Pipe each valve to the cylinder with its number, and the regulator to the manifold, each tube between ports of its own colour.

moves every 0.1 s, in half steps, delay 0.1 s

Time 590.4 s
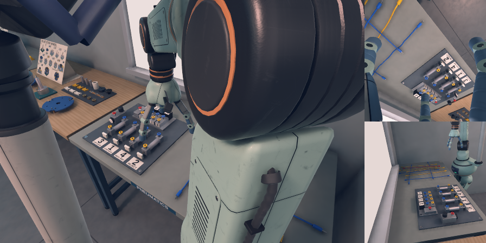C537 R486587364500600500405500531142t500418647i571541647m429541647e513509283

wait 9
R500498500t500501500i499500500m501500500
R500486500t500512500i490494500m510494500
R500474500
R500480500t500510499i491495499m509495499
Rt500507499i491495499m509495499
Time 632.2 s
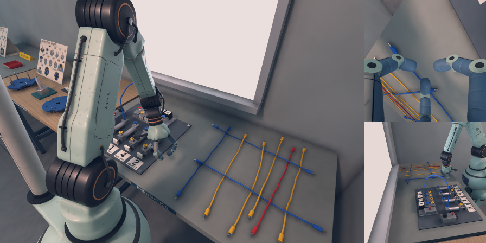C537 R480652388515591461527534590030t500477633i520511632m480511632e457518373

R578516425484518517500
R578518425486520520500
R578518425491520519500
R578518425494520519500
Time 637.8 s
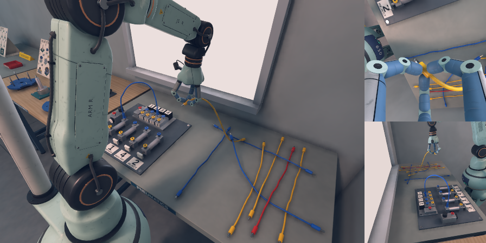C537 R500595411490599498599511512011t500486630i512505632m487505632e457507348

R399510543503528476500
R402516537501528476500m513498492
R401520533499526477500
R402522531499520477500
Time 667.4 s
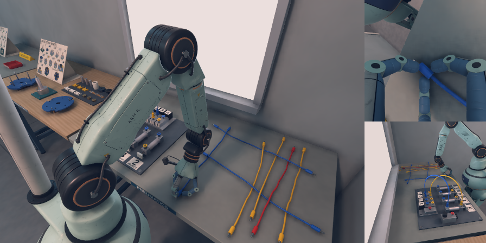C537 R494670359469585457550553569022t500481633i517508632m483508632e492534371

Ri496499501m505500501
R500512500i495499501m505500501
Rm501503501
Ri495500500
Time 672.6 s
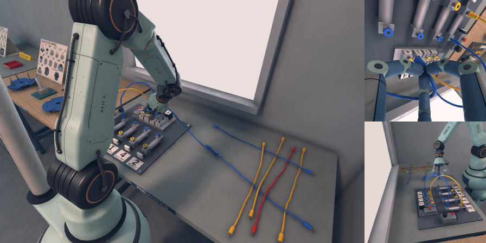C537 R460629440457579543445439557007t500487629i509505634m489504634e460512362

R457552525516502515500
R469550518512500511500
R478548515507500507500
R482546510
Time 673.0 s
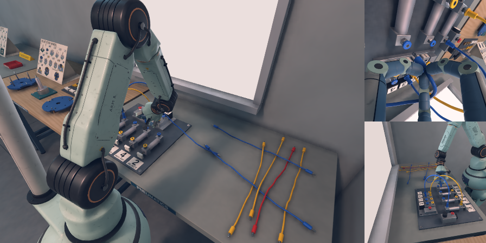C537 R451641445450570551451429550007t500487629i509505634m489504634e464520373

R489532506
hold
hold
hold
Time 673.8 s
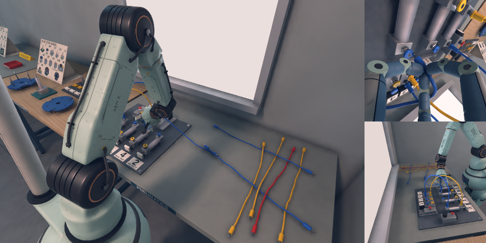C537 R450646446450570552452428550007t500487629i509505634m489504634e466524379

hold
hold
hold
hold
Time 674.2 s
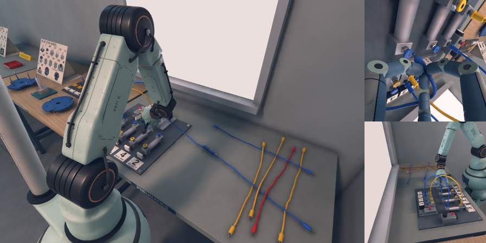C537 R450646446450570552452428550007t500487629i509505634m489504634e466524379

hold
R506498505
R512498511
R509498508
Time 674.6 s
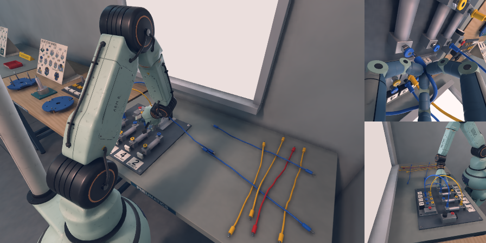C537 R450646447450570552452428550007t500487629i509505634m489504634e466524379

hold
R500500500
hold
hold
R503502497
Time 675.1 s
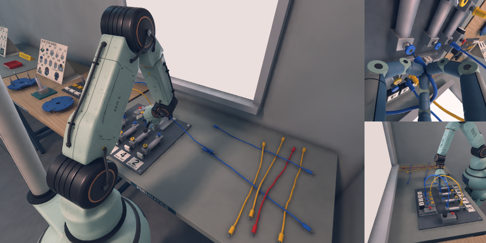C537 R451645448450570552452428550007t500487629i509505634m489504634e466525379

R503506497
R500510503
R498512511
R498512511
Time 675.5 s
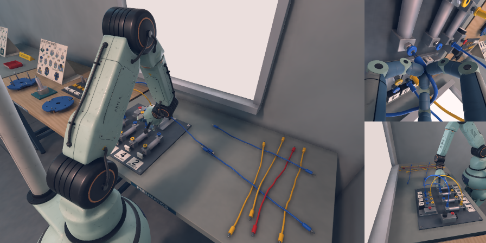C537 R451647448450569552452428550007t500488629i509506634m489505634e467525380

R497512509
R497512503
R499514499
R498512493500500497500
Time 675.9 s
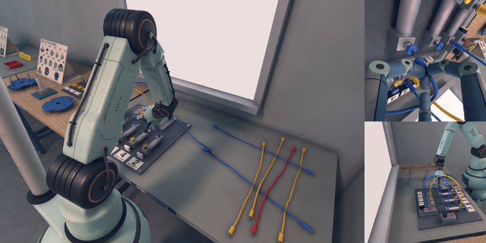C537 R451647450450569552452428550006t500491627i508507633m489506634e467527381

R495512490500500494500
R494512489500500494500
R495512490500500494500m514492490
R495512490500500494500
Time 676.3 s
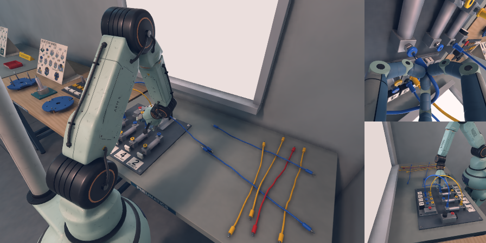C537 R451647448452570553449429549007t500491627i509508633m488507633e466525380

R494512492500500494500
R496516496t500501501
R499520499
R500522500499500499500
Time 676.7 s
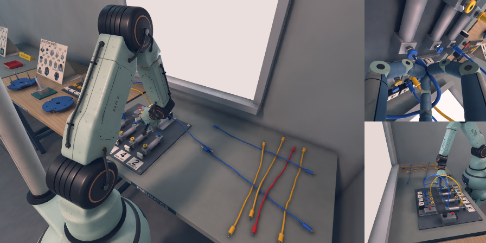C537 R450647446454571553447430548007t500491627i509508633m489508633e465524379

R499524501
hold
hold
hold
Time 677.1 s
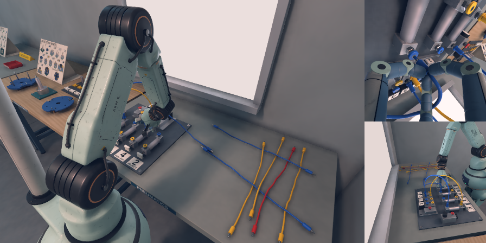C537 R450648446454571554447430548008t500492627i510509633m489509632e465525379

R499516501t500501501i486488490m514489491
R499512501i485488489m515488490
R497510503i485488488
R499508501t500502500m515488489
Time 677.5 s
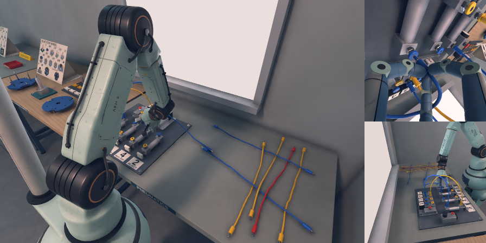C537 R450648446455571553447430548007t500491627i510508633m489509633e465524379

R499506499
R499506499
hold
hold
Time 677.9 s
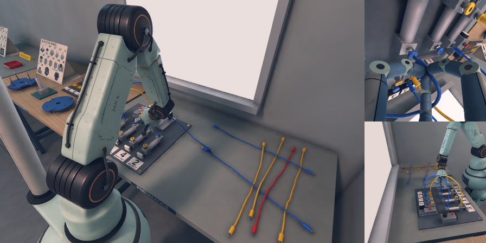C537 R450647446455571553447430548007t500490628i510507634m490507633e465524378

R500506500
R500504500
R499502501
R499502501
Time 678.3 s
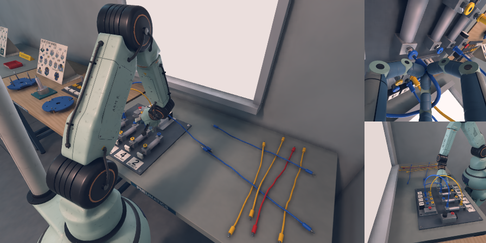C537 R450647446455572553447430548007t500489629i510506634m490507633e465524378

R500502500
R500502500
hold
hold
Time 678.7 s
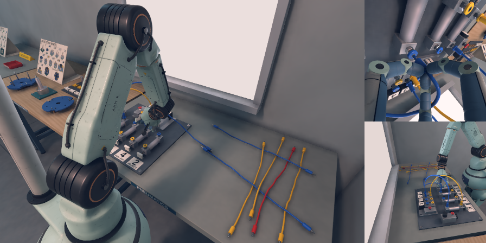C537 R450647446455572553447431549007t500489629i510506634m490506633e465523378

R500502500
R500500500
R500498500
R500498500
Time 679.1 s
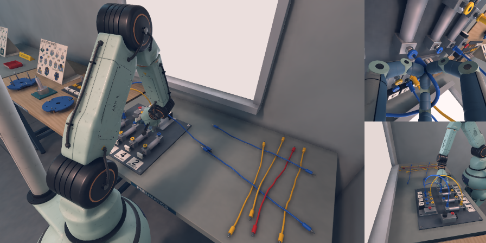C537 R450647446455572553447431549007t500489629i510505634m490505634e465523378

hold
hold
R501502499
R503504500
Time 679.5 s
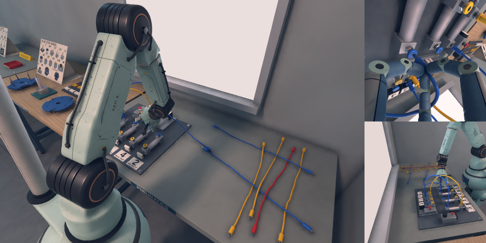C537 R450647446455572553447431549007t500489629i510505634m490505634e465523378

R503506500
R501506501
R503508503
R503508503
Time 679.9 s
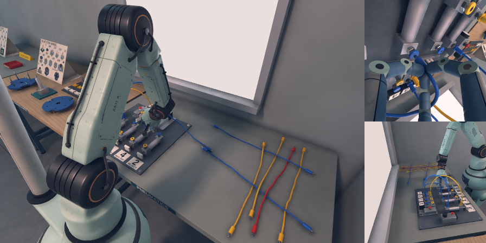C537 R451648446455572553447431549007t500489629i510505634m489505634e465524378

R501508501
R500510500t500505498i484491487m516492487
R500510500
R500510500
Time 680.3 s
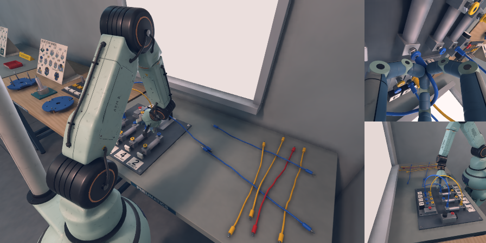C537 R451649446455572553447430548006t500490628i510506634m489505634e466525380

hold
hold
hold
hold
hold
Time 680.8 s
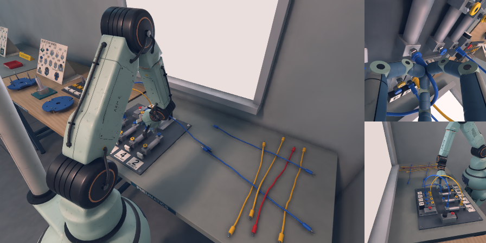C537 R451649446455572553447430548006t500491628i510506634m489505634e466525380

R501508499
R501512499
R500514500
R500518500
R500518500
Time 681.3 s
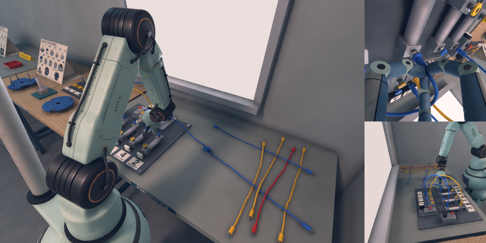C537 R451650446455571553447430548006t500491628i510506634m489506634e466526381

R500520500t500502500i483489486m517491487
hold
hold
hold
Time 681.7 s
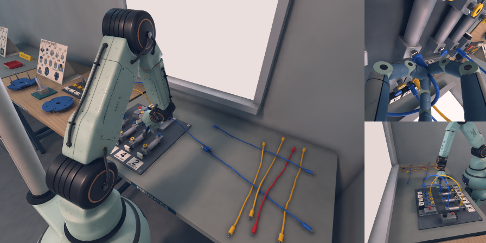C537 R451651446454571554447430548004t500495626i510507634m489507634e466526381

hold
R501506499t500499501i485490488m516491488
R503494497t500493503i494495493m507496493
R511484488501504499500t500486505i505502497m496503497
R520476475503506497500t500484505i510506499m491507499
R534468464500508500500i512507501m489508501
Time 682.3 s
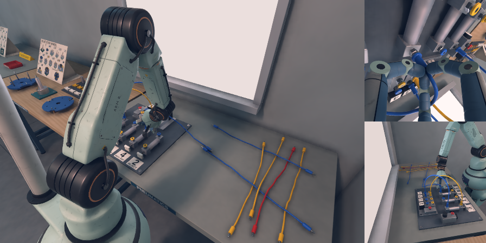C537 R452649445456572554447431549007t500488629i509505631m490505631e466525379

R545468458495508506500i507504501m493504501
R562468451485504510500m497501501
R579468448475502509500
R586474452469500504500
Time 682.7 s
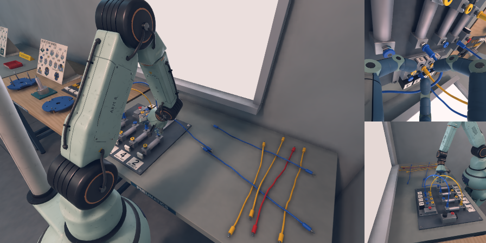C537 R462642436456573553452431555030t500477632i520511632m480512632e468519369

R591480462465498500500
R590488477464496491500
R589496490464496486500
R579502500465496481500
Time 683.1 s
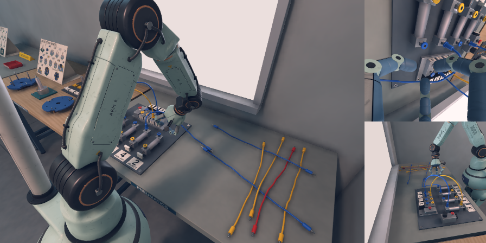C537 R481637427456583534451446569030t500477632i520511632m479511633e472518365

R572506508465496478500
R563512509467496477500
R557518510470498477500
R554524510471498475500
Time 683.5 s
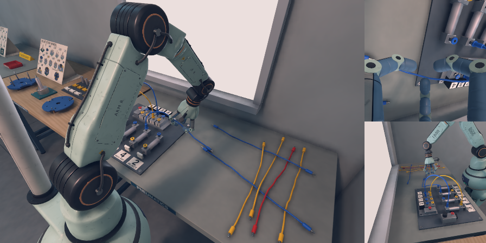C537 R497639427468594510443473578030t500477632i520511632m479511633e476523370

R550528506469498474500
R545530504471500473500
R540532504474502473500
R535534503475500474500
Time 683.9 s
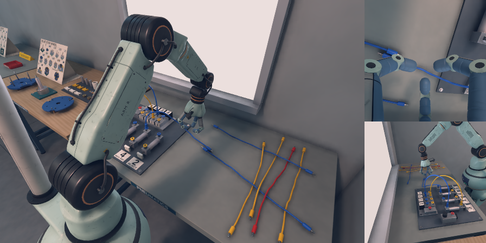C537 R509644427486598488440501580030t500477632i520511632m479511633e478530379

R533532503477500472500
R528530502481500474500
R524528501484500476500
R523526499484500479500
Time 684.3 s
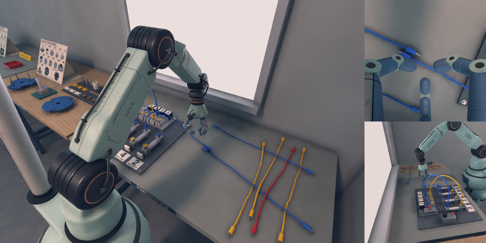C537 R517651428505596471444526578030t500477632i520511632m479511633e478538387

R520524499485500478500
R517522499488498481500
R516524501490498482500
R517524499490500482500
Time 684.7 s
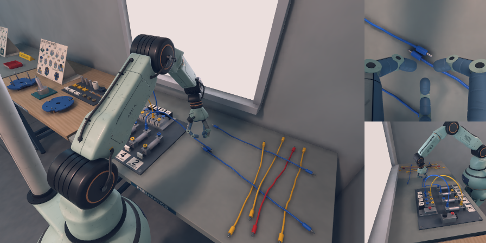C537 R522656427519590461449543574030t500477632i520511632m479511633e478545393

R518526498491500483500
R513516498
hold
R500500500499500499500
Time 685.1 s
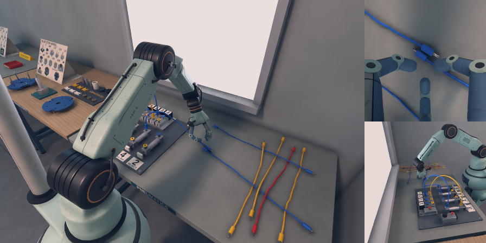C537 R526661427528585456454552571030t500477632i520511632m479511633e478550396

hold
hold
R521492501503494497500
R541484500505486494500
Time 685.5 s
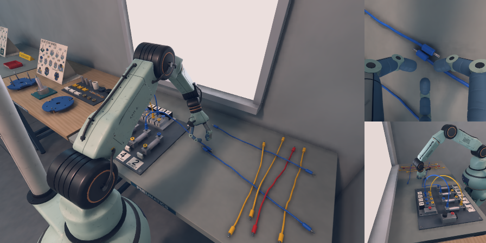C537 R526661427529585455454553571030t500477632i520511632m479511633e478551397

R537484499504474496500
R521490498500466497500
R513494498498464496500
R511494500500462497500
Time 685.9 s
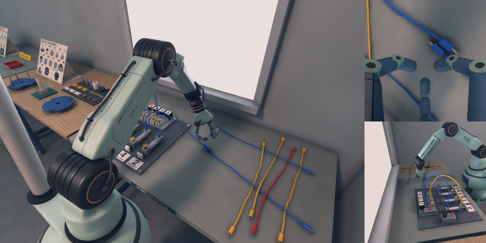C537 R533658427539585463443553563030t500477632i520511632m479511633e478546394

R513494498499462499500
R516492498499462499500
R514494497497462500500
R514494497497462500500
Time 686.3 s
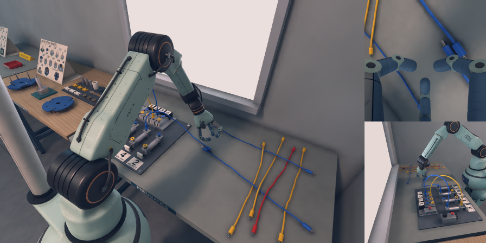C537 R537657427549584476429555544030t500477632i520511632m479511633e477541390

R515494495497462500500
R515492495497464500500
R515492495497462500500
R517492497499462501500
